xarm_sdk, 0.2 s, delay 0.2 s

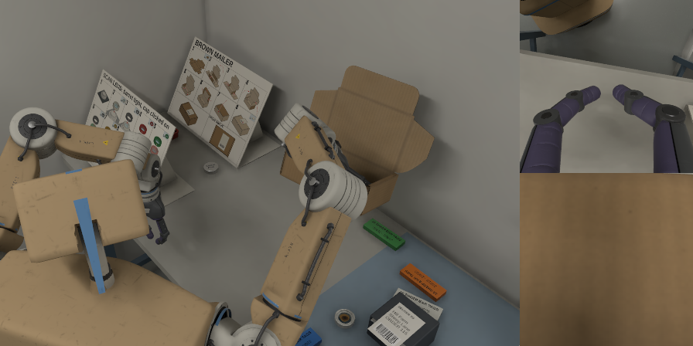R 584 -310 1084, 50 -21 -84, 37 93 -1, 126, tips 0 -98 128, 0 100 131. L 384 117 931, 0 0 -100, 33 94 0, 12, tips 0 15 146, 0 -14 147. Base. Camera -470 -447 1983, 72 24 -65, 31 -95 0
right.set_servo_cartesian([583.9, -309.6, 1084.2, -179.5, 32.9, 158.5])
right.set_gripper_position(850)
right.move_thumb(0.0, -98.4, 128.4)
right.move_index(0.0, 100.5, 131.2)
left.set_servo_cartesian([384.0, 116.9, 930.7, 179.9, -0.1, 160.5])
left.set_gripper_position(83)
left.move_thumb(0.0, 15.0, 145.9)
left.move_index(0.0, -13.9, 146.6)
base.move(0.0, 0.0, 0.0)

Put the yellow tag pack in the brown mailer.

right.set_servo_cartesian([624.9, -371.9, 1040.9, -177.5, 40.7, 153.3])
right.move_thumb(0.0, -108.8, 119.2)
right.move_index(0.0, 112.4, 116.2)
left.set_servo_cartesian([384.1, 116.9, 930.7, 179.9, -0.2, 160.5])
left.set_gripper_position(86)
left.move_thumb(0.0, 15.7, 145.8)
left.move_index(0.0, -13.8, 146.2)
